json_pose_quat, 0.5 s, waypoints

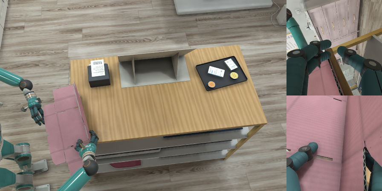R 543 -79 847, -5 84 -53, 94 22 26, 59, tips 0 -39 146, 12 37 147, -12 38 147. L 321 94 807, 22 -94 -26, 28 32 -91, 10, tips 0 14 146, 12 -13 147, -12 -14 147. Base. Camera 697 -610 2203, 14 45 -88, 96 -27 1
{"right": {"position": [0.543, -0.079, 0.847], "rotation": [0.295, -0.495, -0.722, -0.383], "gripper": 0.059, "thumb": [0.000, -0.039, 0.146], "index": [0.012, 0.037, 0.147], "middle": [-0.012, 0.038, 0.147]}, "left": {"position": [0.321, 0.094, 0.807], "rotation": [0.173, 0.048, 0.794, -0.581], "gripper": 0.010, "thumb": [0.000, 0.014, 0.146], "index": [0.012, -0.013, 0.147], "middle": [-0.012, -0.014, 0.147]}, "base": [0.000, 0.000, 0.000]}

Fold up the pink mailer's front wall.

{"right": {"position": [0.542, -0.080, 0.837], "rotation": [0.288, -0.496, -0.723, -0.384], "thumb": [0.000, -0.043, 0.146], "index": [0.012, 0.029, 0.146]}, "left": {"position": [0.323, 0.023, 0.783], "rotation": [0.252, 0.041, 0.794, -0.552], "middle": [-0.012, -0.013, 0.147]}}
